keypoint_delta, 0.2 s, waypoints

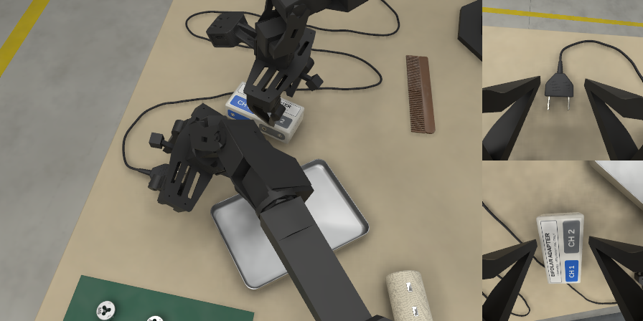R 52 554 429, 1 100 1, -48 1 -87, 66. L -127 576 328, -57 78 25, 29 -9 95, 56. Camera 611, -1 86 51, 100 2 0

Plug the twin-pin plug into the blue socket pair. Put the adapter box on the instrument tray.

R499510501 L499508500503502503501502494
